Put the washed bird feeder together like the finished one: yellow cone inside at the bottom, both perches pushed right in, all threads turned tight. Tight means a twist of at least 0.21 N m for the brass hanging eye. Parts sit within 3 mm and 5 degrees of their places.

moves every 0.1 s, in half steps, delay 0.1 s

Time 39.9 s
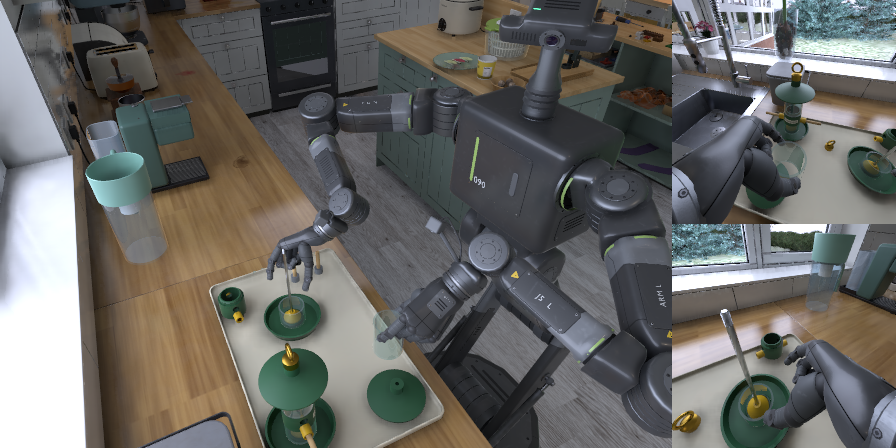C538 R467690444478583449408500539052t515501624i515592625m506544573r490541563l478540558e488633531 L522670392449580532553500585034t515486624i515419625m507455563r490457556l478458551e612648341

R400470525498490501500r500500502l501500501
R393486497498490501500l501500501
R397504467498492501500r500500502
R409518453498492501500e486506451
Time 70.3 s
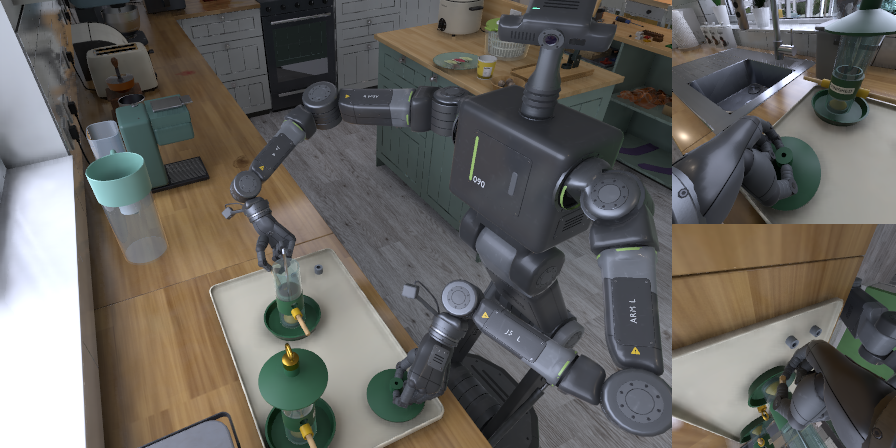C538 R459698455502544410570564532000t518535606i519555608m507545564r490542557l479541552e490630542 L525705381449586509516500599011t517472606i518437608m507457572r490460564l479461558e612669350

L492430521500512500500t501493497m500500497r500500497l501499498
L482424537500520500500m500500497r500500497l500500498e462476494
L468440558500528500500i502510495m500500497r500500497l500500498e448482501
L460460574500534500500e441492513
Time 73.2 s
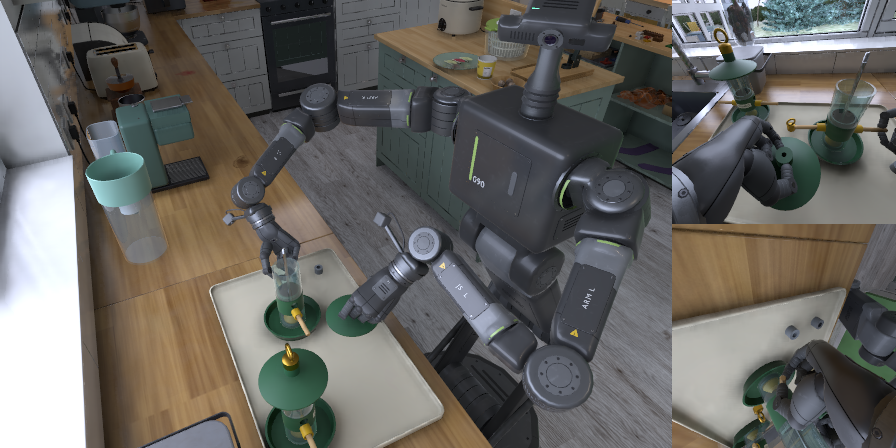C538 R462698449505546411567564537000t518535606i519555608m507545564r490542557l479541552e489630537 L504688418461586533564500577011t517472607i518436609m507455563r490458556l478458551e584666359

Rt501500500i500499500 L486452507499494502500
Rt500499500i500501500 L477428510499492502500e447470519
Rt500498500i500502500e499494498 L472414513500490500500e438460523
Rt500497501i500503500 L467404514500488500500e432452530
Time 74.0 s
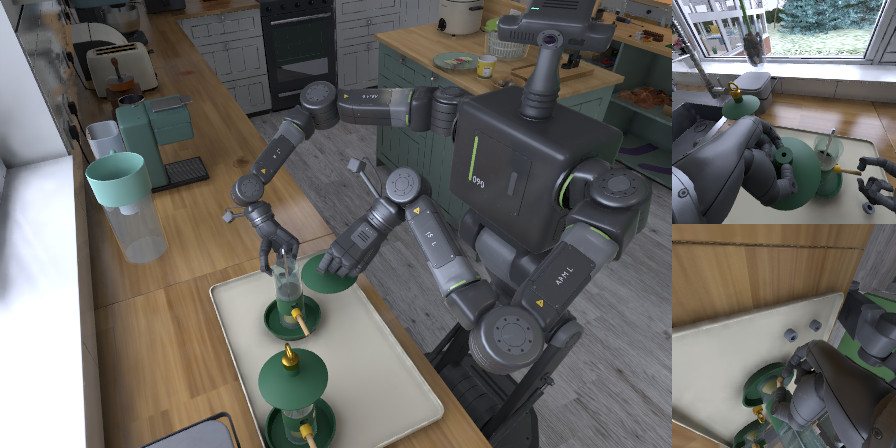C538 R461698452505546411568564537011t518528607i518563608m507544566r490541558l478540553e489629538 L492658422455585527553501585011t517472607i518436609m507455563r490458556l478458551e565652368

R497458526t500501500m500500505l500499504 L443426526499486502500e451386528
R499466510m500500504r500500502l500500504 L432454530501486502500e460396535
Rr500500502l500500502 L426484528501488504500e465426545
Rr500500502l501500502 L436504522499492502500e471468546
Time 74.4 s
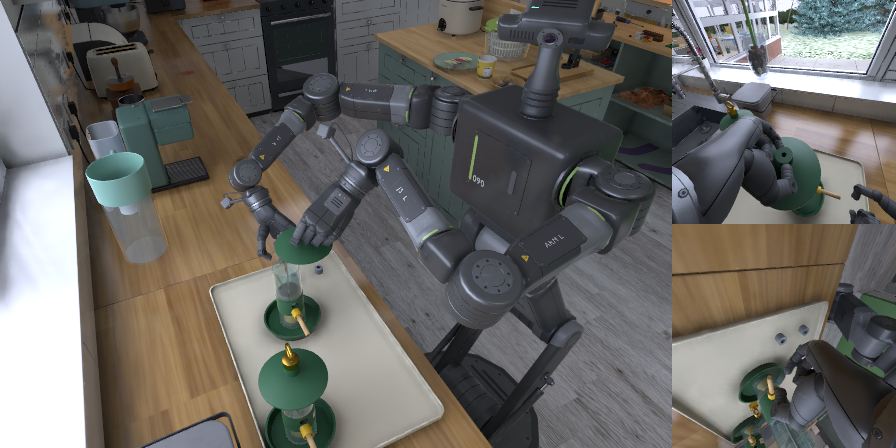C538 R460691458505546411568564537012t518528607i518566608m507544573r490541562l478539558e491625544 L479646428452585523545501589011t517472607i518436609m507455563r490458556l478458551e554631374

Rr500500502 L452510518499494502500e476492543
R504496499r500500502 L476506512t500494497r500499500
Rr500500502
hold
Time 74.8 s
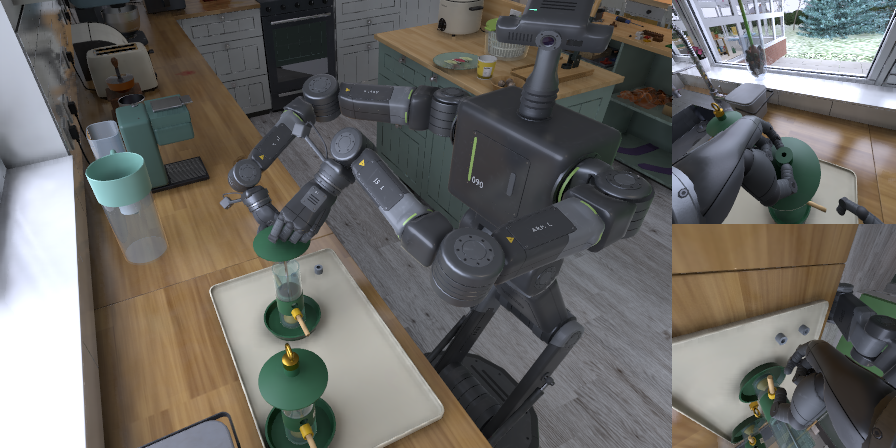C538 R460692457505546411568564537012t518528607i518566608m506544574r490541565l479539560e491626544 L470647431451585520542502591011t517472607i518436609m507455563r490457556l478458551e549626382

Rr500499501
hold
hold
R511488507502486509500t499497500i499502500 L502504499502500501500
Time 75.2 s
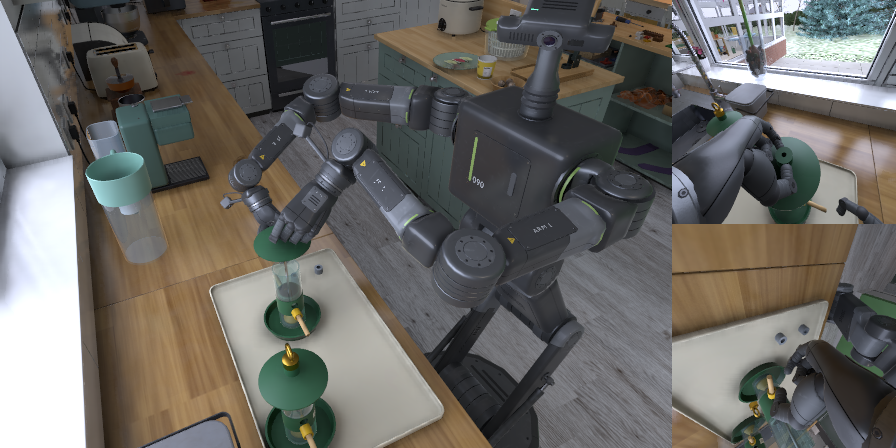C538 R460692457505546411567564537012t518528607i518566608m507544574r490540566l479539560e491626544 L470647431450584521542502591011t517472607i518436609m507455563r490457556l478458551e549627382

R519476515506472518500t499491501i499508499 L504514499
R525466521508462525500t498490500i499510499 L504522499
R529460524511456528500 L504530499
R532458529513452530500 L504542499
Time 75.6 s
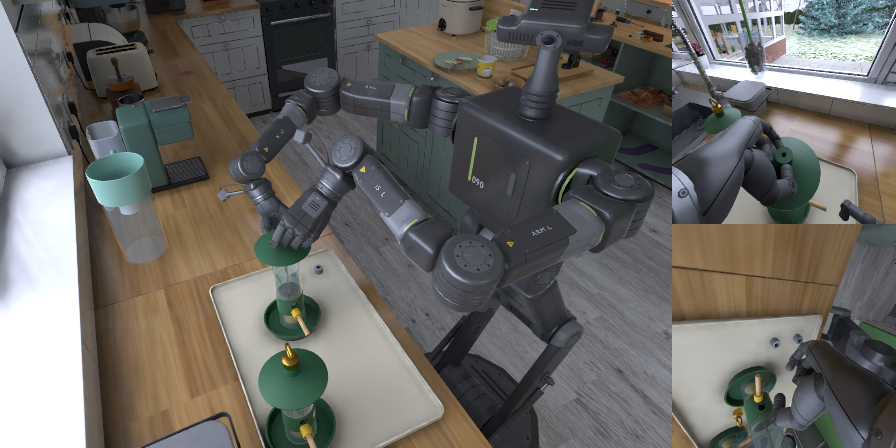C538 R464687461517550415549570552025t516520607i517575607m507544574r490540566l479539560e492622545 L470651431450584521542502591011t517472607i518436609m507455563r490457556l478458551e550629382

R532458529511450530500 L502550499
R532460527511452530500e509466513 L502544499
R531460525511452530500e511464513 L502534501
R533458525513452530500 L504528501i502511494
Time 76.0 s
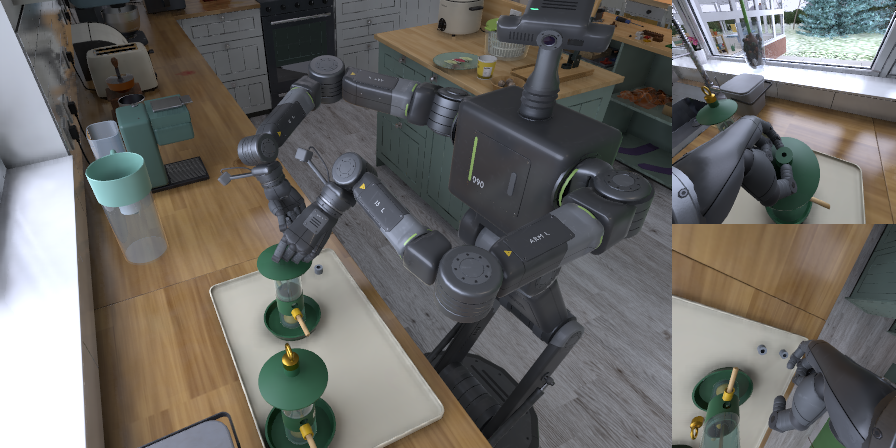C538 R471679468532562429511572568028t516518607i516577607m507544574r490540566l479539560e494615549 L470661431450584521542502591011t517472607i518436609m507455563r490457556l478458551e550635381

R533462523511454528500 L504520499
R530464520510458525500 L504510499
R525472517507468520500
R514484508503482511500
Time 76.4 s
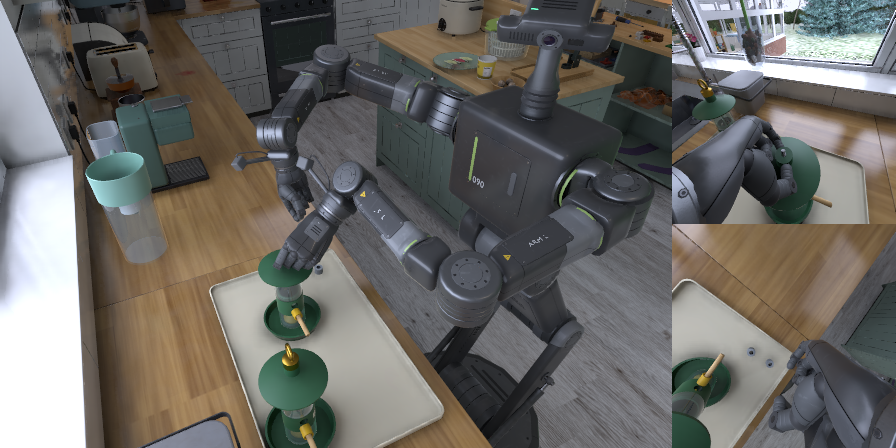C538 R477672473539574445475566571028t516518607i516577607m507544574r490540566l479539560e496610553 L470665431450584521542502591011t517472607i518436609m507455563r490457556l478458551e551637381

R506492502
hold
hold
hold
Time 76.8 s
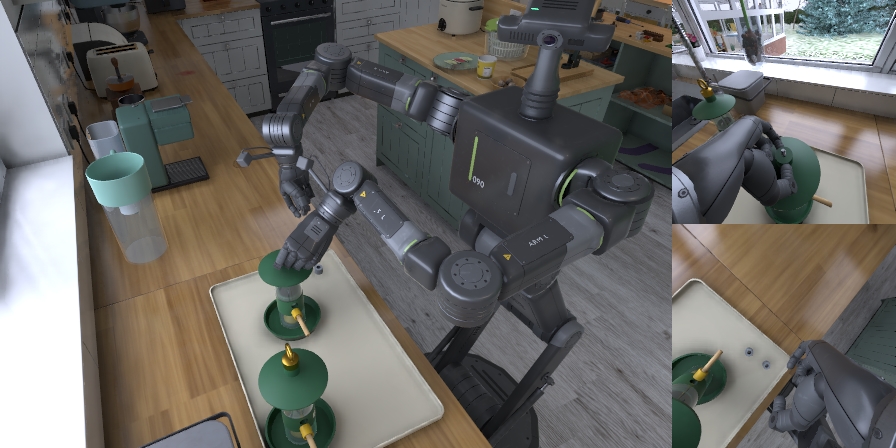C538 R477671474539575447469565570028t516518607i516577607m507544574r490540566l479539560e497609554 L470665431450584521542502591011t517472607i518436609m507455563r490457556l478458551e551637381

hold
hold
R504498499
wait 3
Rt501499501i500501502m500500501
Rt502495508i500507511m499501512
Rt503485515i502518517m498514535
Rt499476515i504524514m499536547
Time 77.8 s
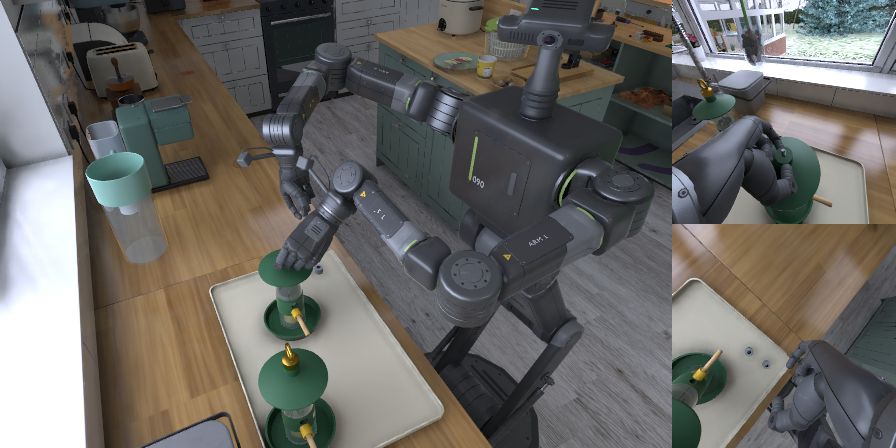C538 R478671474539575447470565570033t517515611i516582615m506544581r490540566l479539560e497609554 L470665431450584521542502591011t517472607i518436609m507455563r490457556l478458551e551637381

Rt499477509i506520506m501557538
Rt498485502i506509500m502545517
Rt499494499i504503499m501527502
Rt499497499m500512499
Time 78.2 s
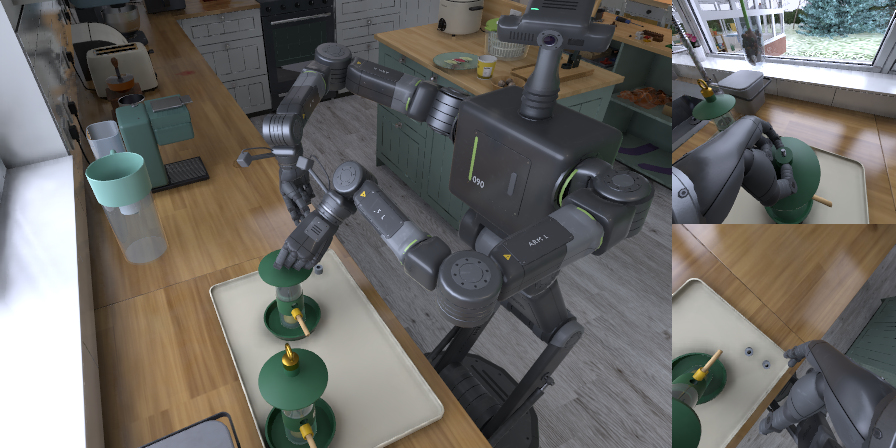C538 R478671474539575447470565570095t516490624i523603625m506597626r490540566l479539560e497609554 L470665431450584521542502591011t517472607i518436609m507455563r490457556l478458551e551637381

Rm500507500
Rt499508501i500499500m500494500 Lt500496498i502507496
Rt499514501i500493500m500488500 L502498499t500499499i500502499
Rt499516501i500491499m500488500 Lt500501500i500499500
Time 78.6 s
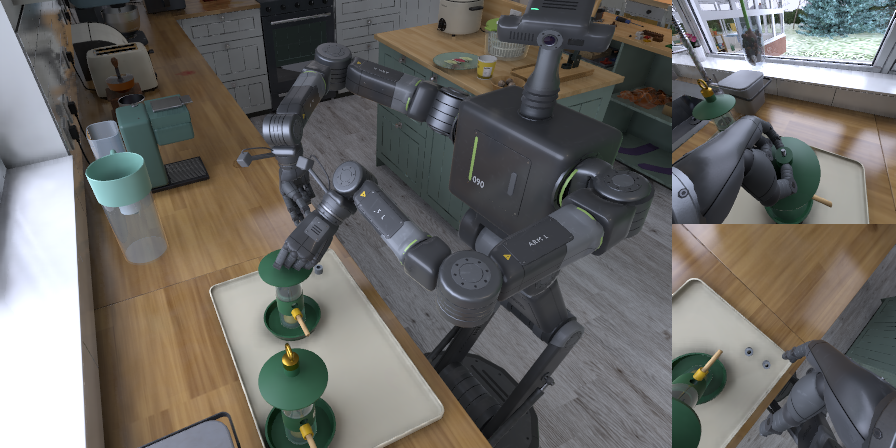C538 R478671474539575447470565570093t515492624i523599626m506601625r490540566l479539560e497609554 L470665431450584521542502591011t517472607i518436609m507455563r490457556l478458551e551637381

Rt500513500m500488500 Lt499502500i499499500
Rt500513500i501493499m500488500 L502496499t500503500i500498500
Rt500513500i500489500m500488500 Lt500503500i500498500
Rt500506500i500487500m500489500 Lt499507501i499492500m500501503r500501502l500501501
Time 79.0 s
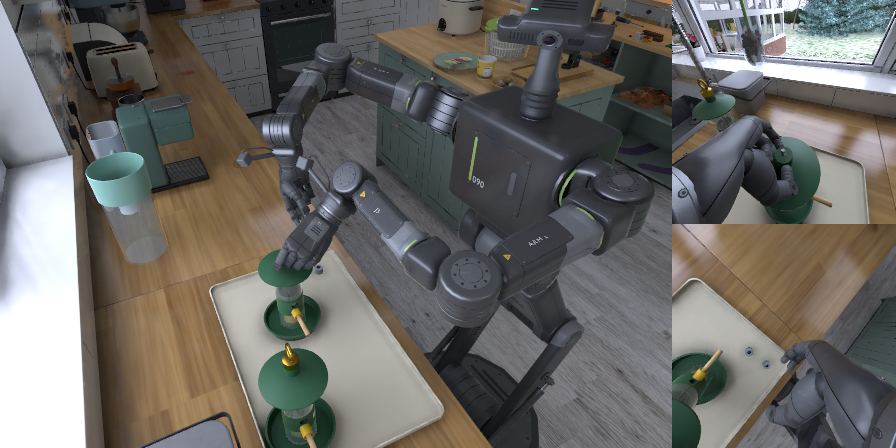C538 R478671474539575447470565570062t515510624i524589625m506585625r490540566l479539560e497609554 L470665431450584521542502591014t517474607i517434609m507455563r490457556l478458551e551637381

R504498499t500504500i500489500m500495500 Lt499506500i499493499m500501507r500500504l501502505
R502492492501496502500t500502500i500495500m500496500 L507492498t499503500m500502507r500502506l500501504
R495474474504486509500t500501500i500499500m500499500 L516474494t500500499m500501507r500501503l501502504e503482490
R488452451506476516500t500499500i500499500 L534462488m500500505r500503504l500501504
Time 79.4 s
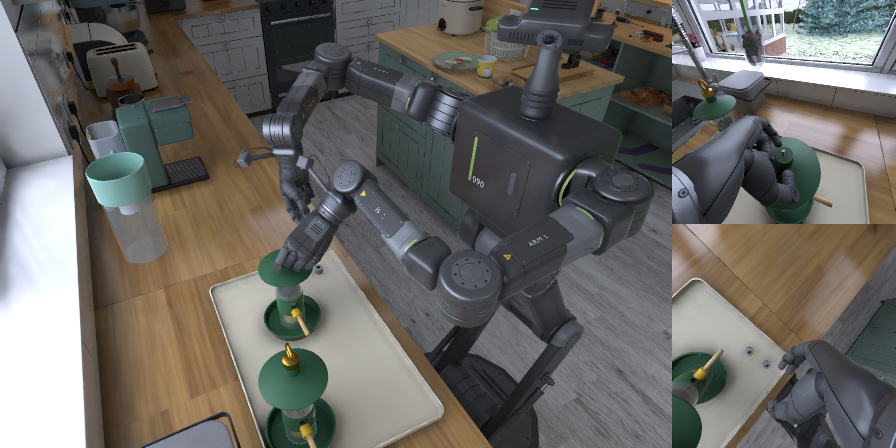C538 R477670473540576449467564570046t515516624i524577625m506577625r490540566l479539560e497609553 L470664431450584521542502591023t516480607i516427608m507457570r490458561l478460555e551637381

R483432431509468521500t501500500 L562466483r500502503l501501504
R480422418508462525500t500505500i500497500m500497500r500500499l500500499e485448415 L586482488502504501500r500501503
R480420410509456527500t500501500i501500500m501500500r500500501l500500499e491444409 L599500501502506501500r500500502e525492459
R484428405509454529500t500501500i500501500l500499500 L602516513501506502500l500500501e521492466
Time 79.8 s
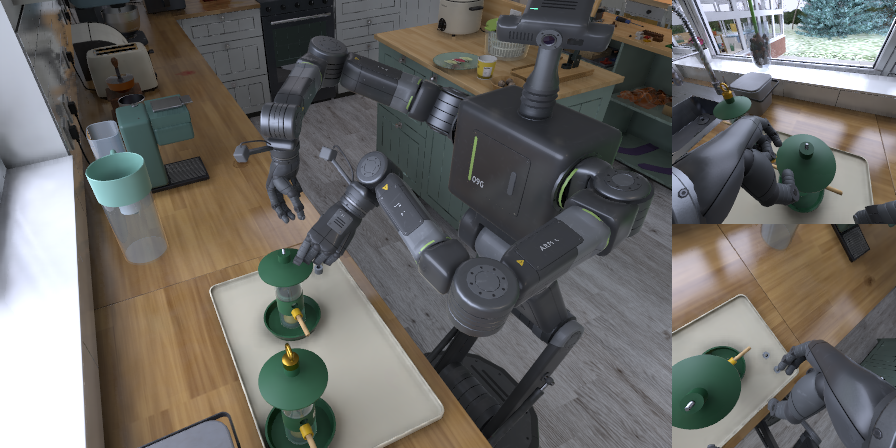C538 R473657459538585463442553561043t515518624i524576625m506576625r490540565l479539559e494600539 L484659429450584523543501590023t516479606i516427608m507456574r490460565l479461559e554635374

R488442397509454529500i500501500m500501500r500500501l500500501 L602524521501506502500r500499501e516502479
R491460392511454530500 L602528523502506501500e512518487
R498476384511454530500 L600532522502506501500e510526492
R505492381509456529500 L597538517502506501500e510532492
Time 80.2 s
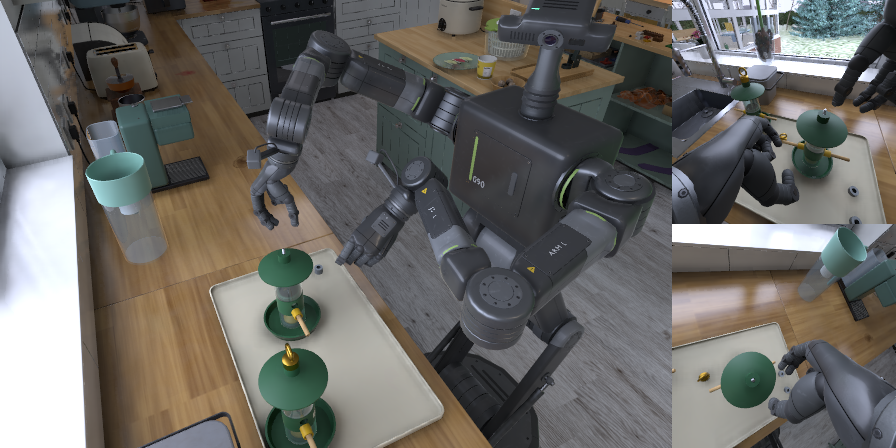C538 R470647438529594481415534540044t515518624i524577625m506577625r490540567l478539560e494591518 L504664434450582526547501588023t516479606i516427608m507456574r490460566l479461560e558635369

R508506382507458529500 L587546517502506501500
R511526389507460527500 L574554516502506501500
R513546398508462525500 L557548513502506501500
R513568412506466522500 L537536508500504500500
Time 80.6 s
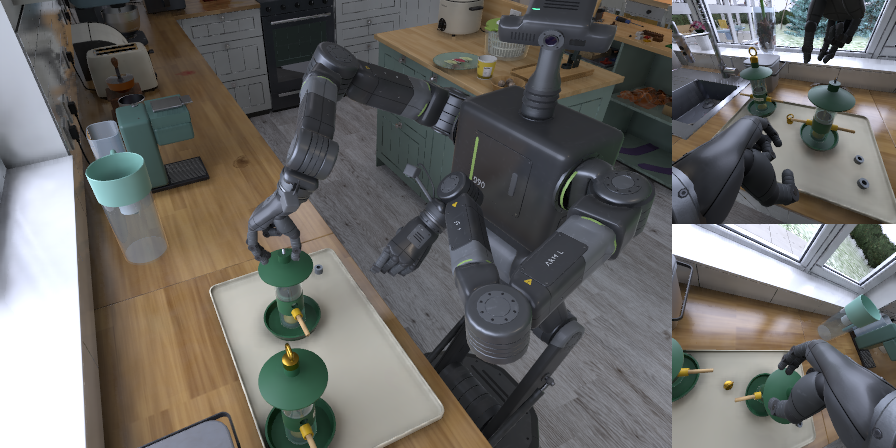C538 R471650414514599494402514513044t515517624i524577625m506577625r490540566l478539560e497591495 L521674437450581529551500586023t516479606i516427608m507456574r490459566l479461560e560643369

R514586425505470520500 L519520505
R512596441502476515500
R510604463501484511500
R507610481500492506500
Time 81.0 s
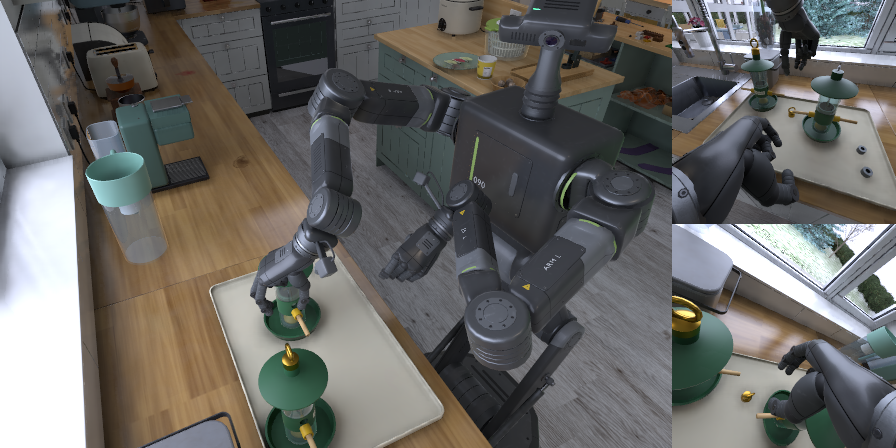C538 R473668399502600500400502493044t515517624i524577625m506577625r490540566l478539560e500599480 L525678438450581530551500586023t516479606i516427608m507456574r490459566l479461560e561647369

R503612495
R501606504
R503584513e489556501
R502558515e488550507
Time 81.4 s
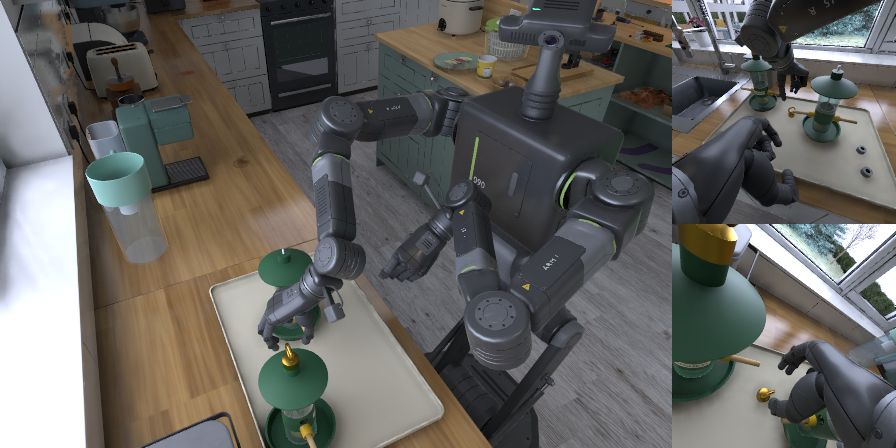C538 R474691398500600501400500490044t515517624i524577625m506577625r490540567l478539560e499611474 L524678438450582530552500586023t516479606i516427608m507456574r490459566l479461560e561647369

R501528511e494524509
Re499506504 L501500502
Le501496498
hold
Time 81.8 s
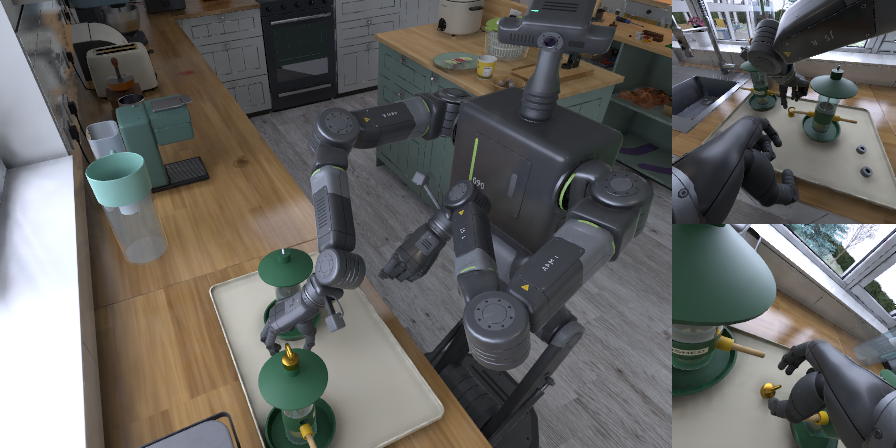C538 R474697400500600500400500491044t515517624i524577625m506577625r490540566l478539560e498618475 L524678438450582530552500586023t516479606i516427608m507456574r490459566l479461560e561648369

hold
hold
hold
R501496502
R499496504 L501498504
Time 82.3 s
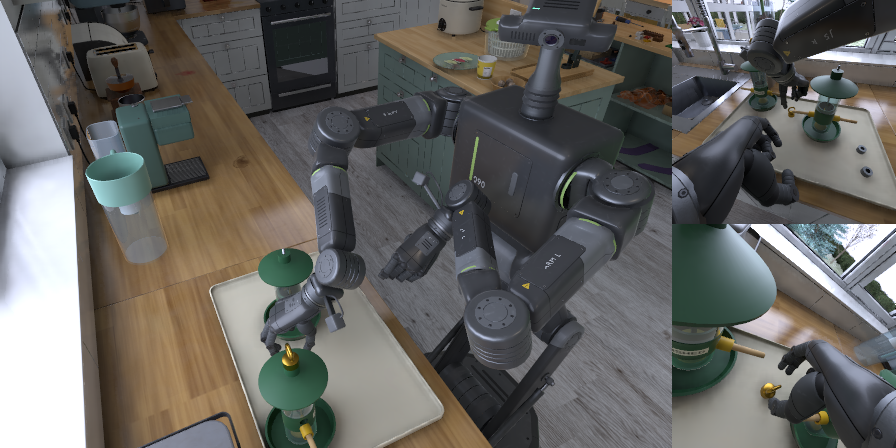C538 R474697399500600500400500491044t515517624i524577625m506577625r490540566l478539560e498617475 L524678438450582530552500586023t516479606i516427608m507456574r490459566l479461560e561647369

R499496504
L501498502
hold
hold
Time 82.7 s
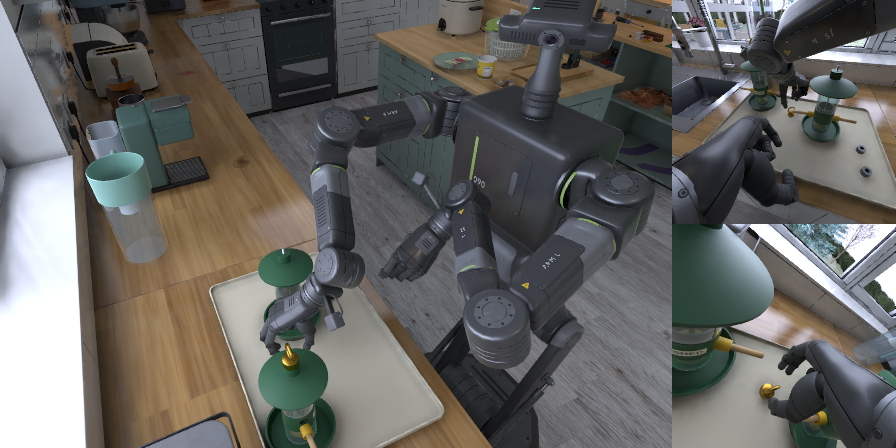C538 R474696400500600500400500491044t515517624i524577625m506577625r490540566l478539560e498617476 L524678438450582530552500586023t516479606i516427608m507456574r490459566l479461560e561647369

Li500500501
Lt501503506i500495508m499500507r500501502
Lt501512515i500484516m498492528r499501519l501502508
Lt502524517i502473515m497466546r498483545l500496531
Lt499527511i504475508m498444543r494449553l496469547
Lt498521503i505485501m499450523r498435536l492438535
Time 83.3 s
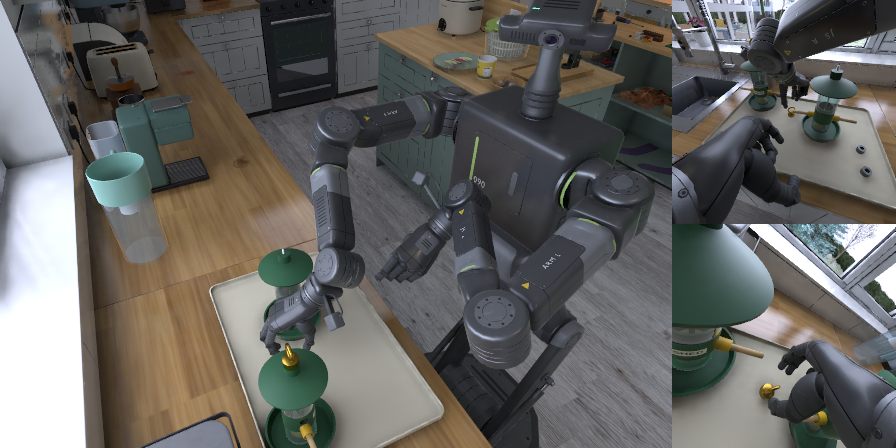C538 R474696400500600500400500491044t515517624i524577625m506577625r490540566l478539560e498617476 L524678438450582530552500586046t518491620i516410624m505449602r489461587l480464570e561647369

Li503494499m501468505r500454512l491442514
Lt498504499m500486500r502477499l498465496
Lm500493500r501491498l501489495
R501504502t500504500i500496500m500496500 Lt499496501i500504501m500506500r500501499l502504502
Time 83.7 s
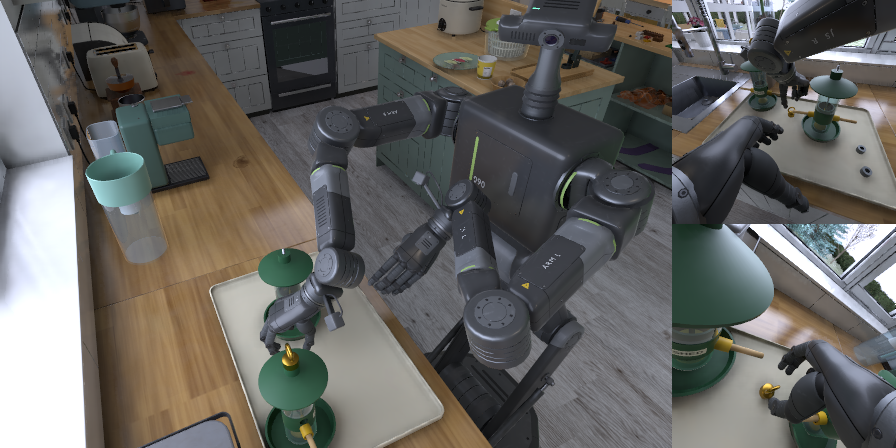C538 R474696400500600500400500491044t515517624i524577625m506577625r490540566l478539560e498617476 L524678438450582530552500586096t516511623i521394624m504397625r488399623l471401605e561647369

R502526507t500505500i500495500m500495500 Lt500490501i500509501m500511499r500510499
R502546509i500495500m500495500 Lt500492501i500509501m500511500
R502552509t500504500i500495500m500495500 L501498502t500495500m500504500r500505500
R502544507t500504500i500495500m500495500e498544501 Lt500498500i500502500r500502500
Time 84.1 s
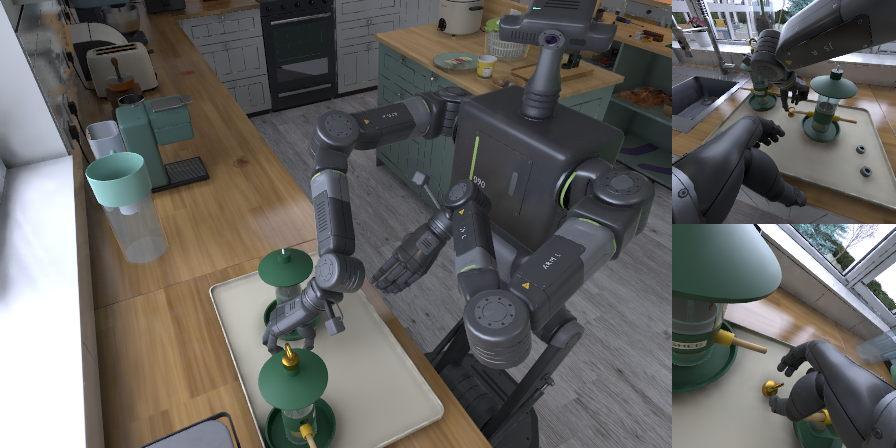C538 R474702401500600500400500491036t515522624i524572625m506572625r490540566l478539560e497620475 L524678438450582530552500586085t515504625i521403625m504405625r488404621l473405607e561647369

R501532502t500504500i500495500m500495500e497542505 Lt500494501i500503501m500502500
R501520502t500504500i500495500m500495500e497528505 Lt500497500i500503500m500501500e501498498
Rt500504500i500495500m500495500 Lt500494501m500502500
Rt500504500i500495500m500495500 Lt500502499i500498499m500499500
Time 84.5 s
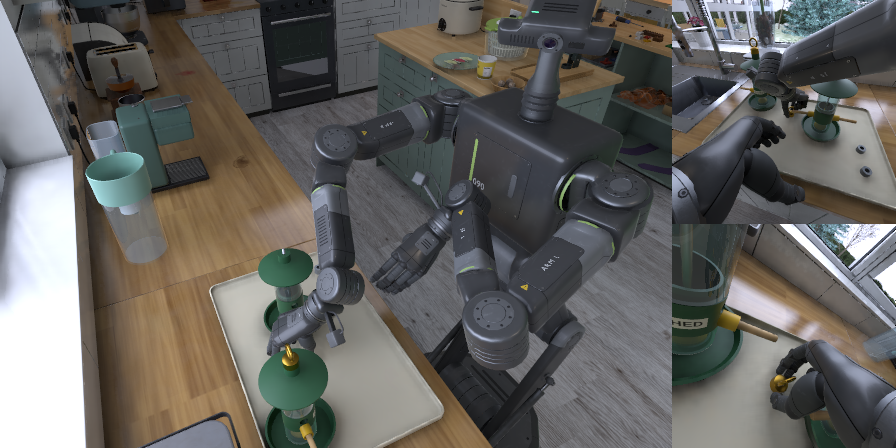C538 R474710401500600500400500491025t515526624i524566625m506566625r490540567l478539560e497628476 L524678438450582530552500586078t515499625i521406626m504407625r488406621l473405607e561647370

Rt500502500i500495500m500495500 Lt500502500i500499500
Rt500505499i499498499m500498499r500500499l500500499 Lt500502499m500499500
Rt501513496i499496498m500496497r500500497l501500497 Li500501500
Rt502521493i499493497m500493496
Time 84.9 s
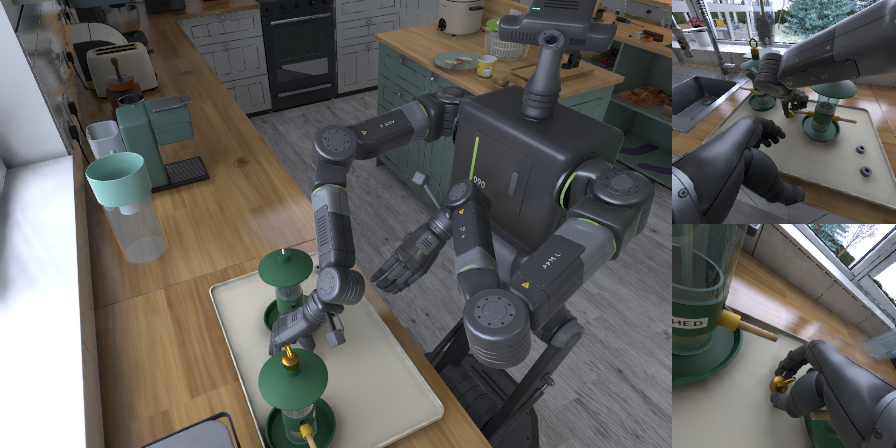C538 R474709401500600500400500491021t515527625i524562626m506562626r490540566l478539560e497628476 L524678438450582530552500586079t515500625i521406625m504406625r488406621l473405607e561647369

Ri499491497m500491496r500500497
Rt501518495r500500497l501500497
Rt500512497i499493498m499493498r500500497
R500490500r500500497 L496496499501500504500
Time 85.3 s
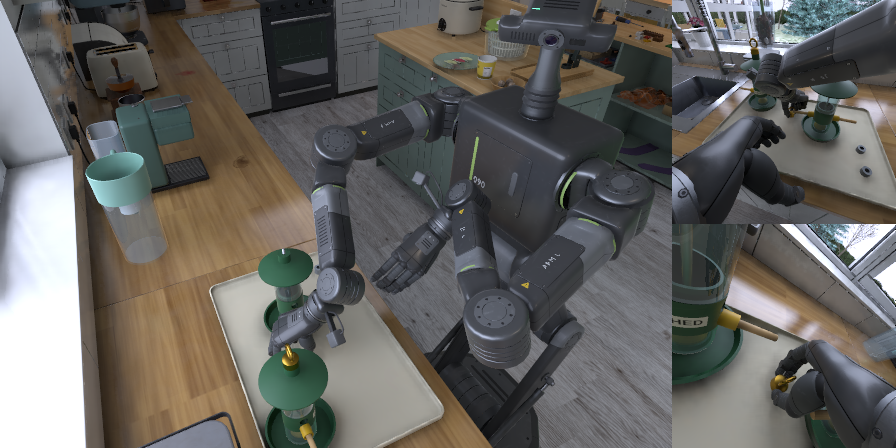C538 R474710401500600500400500491018t516530624i524563625m507563625r490540563l479539557e497628476 L524678438450582530552500586078t515499624i521406625m504406625r488406621l473405607e561646369

R500466494r500500497l500500498 L479492492507498514500
R501438488l500500498 L460486485514496524500
R502414484r500501497l500500498 L442484478520496534500
R502400486500498500500t502515496m500492497l500501498 L430484475524494542500e551542464
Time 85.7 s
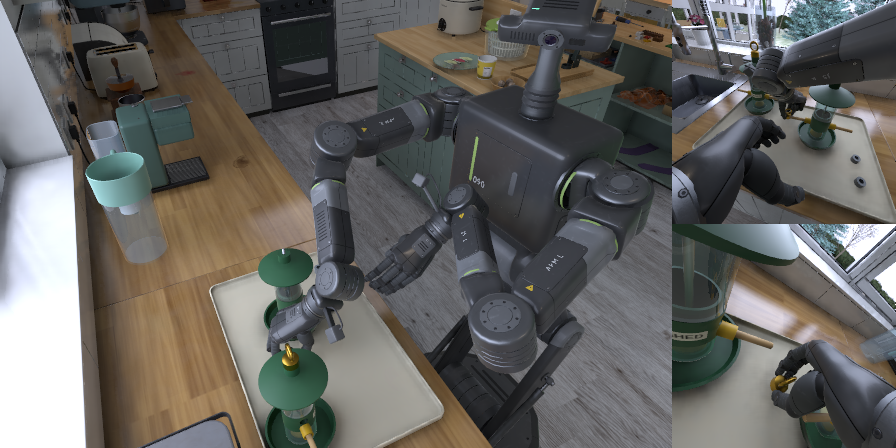C538 R473703400500600500400500491019t515529624i524562625m506563625r490540559l479539554e497624476 L519676437443575533550501586078t515499624i521406625m504406625r488406621l473405607e563647366

R502390494t502517495i498492498m500491496 L426492476527494546500e562574475
R501382504500496500500t502519494m500490496r500501499 L422502475526492548500e568592487
R499382518500486500500i498491497l500501499 L420516475526492550500e571602504
R498390532500472500500r499501499 L422528475525492548500e571608523
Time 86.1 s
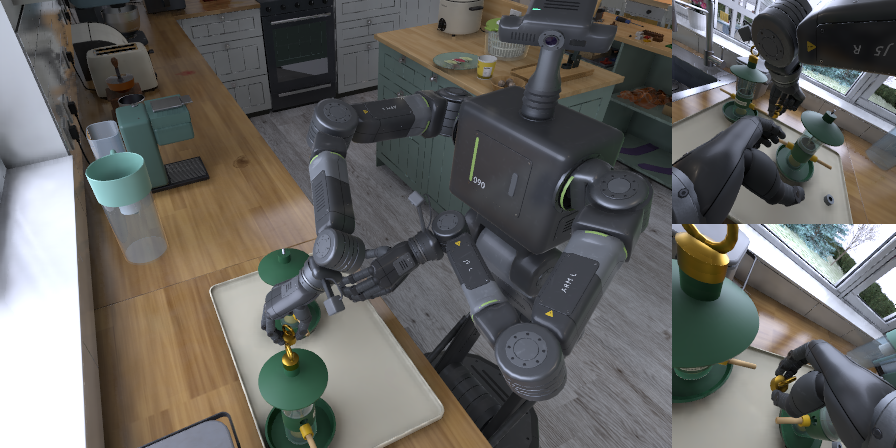C538 R474681398500600500401500489019t515529624i524562625m506563625r490541557l479540552e497612478 L503674431422547541546501589078t515499624i521406625m504406625r488406621l473405607e575659361

R497402549501456498500r499501499l500501499 L423534480523494545500e561606543
R498408562501444498500 L425534486522494541500e544594559
R496422571500440500500 L439522503514496524500e517566560
R496434578498440499500r500502499 L456510511506498510500e499540549
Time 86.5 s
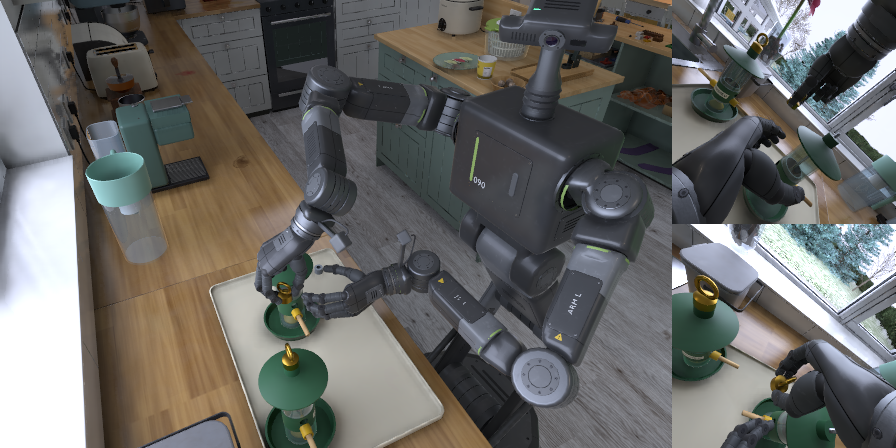C538 R473660407500600500408500461018t515529624i524562625m506563625r490542556l478541551e493600496 L486679426410512542542500591078t515499624i521406625m504406625r488406621l473405607e587680369

R495452588501442498500 L477502508
R495470590500448500500
R497494576500466500500
R498510553500484500500
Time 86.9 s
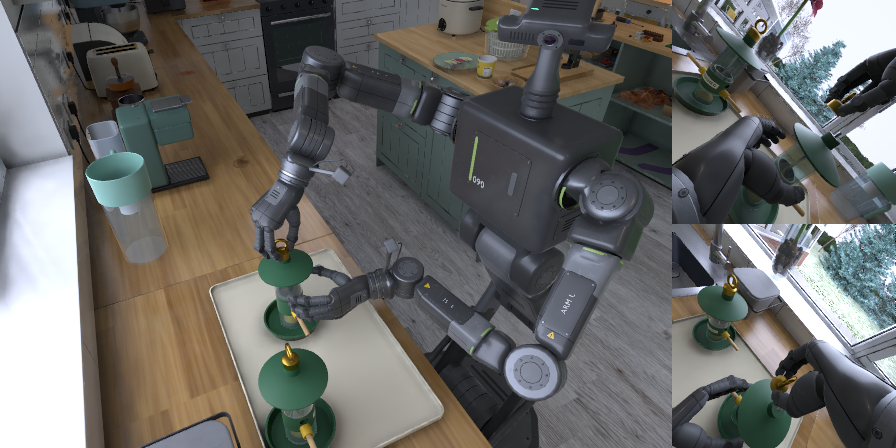C538 R471650424500600500431500427018t515529624i524562625m506563625r490543555l478541551e490600522 L480680428409508542542500591078t515499624i521406625m504406625r488406621l473405607e587685375

R502510525
L502498499
Rt502518494
Rt501513496i499495498m500493497
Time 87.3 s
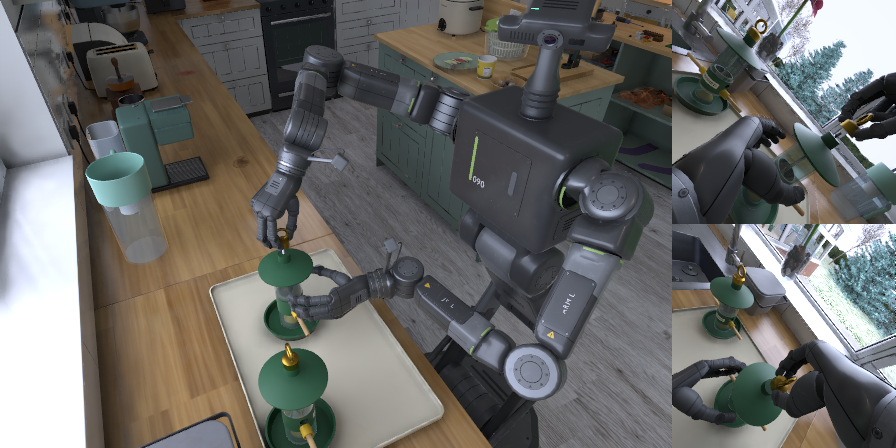C538 R471652432500600499437499423018t515529624i524562625m506563625r490543555l478541551e491603530 L480680428409508541542500591078t515499624i521406625m504406625r488406621l473405607e587685375

hold
hold
Ri499494499
hold
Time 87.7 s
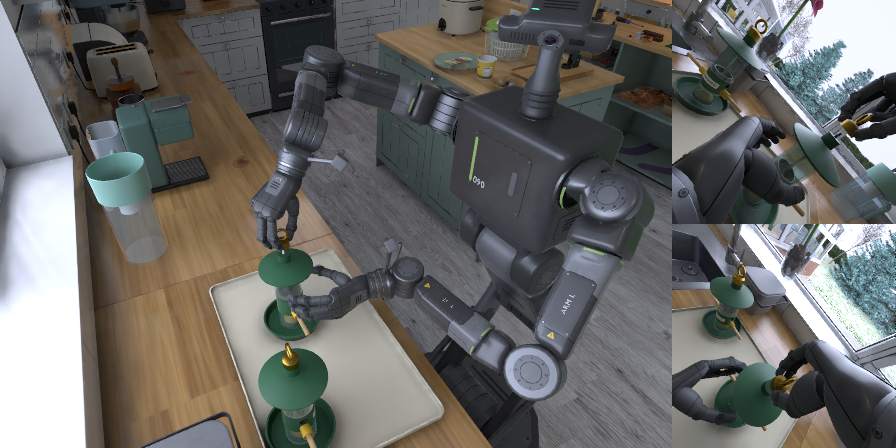C538 R471652432500600500437500423019t515529624i524562625m507563625r490543555l478541551e491602530 L480680428409508541542500591078t515499624i521406625m504406625r488406621l473405607e586685376

hold
hold
L488496507e495510517
L471496515499500502500e490520539
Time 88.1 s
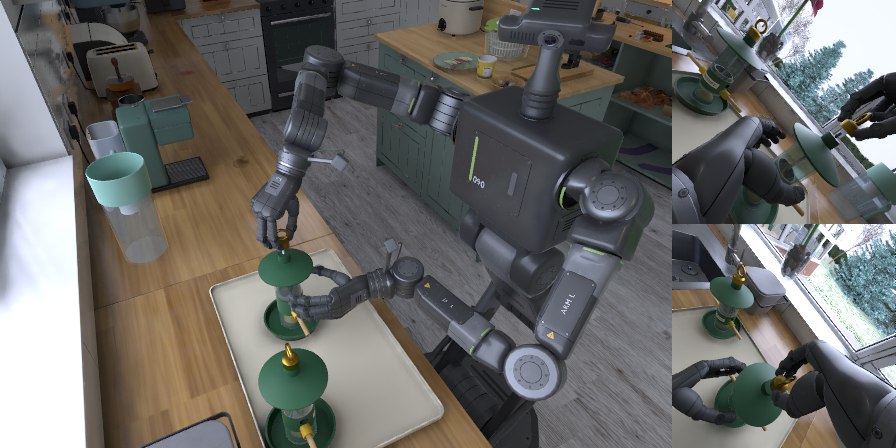C538 R471652432500600500437500423019t515529624i524562625m507563625r490543555l478541551e491602530 L480680428409508541542500591078t515499624i521406625m504406625r488406621l473405607e586685376

L458498520e486524554
L453500523e477516554
L457498522
L467498516
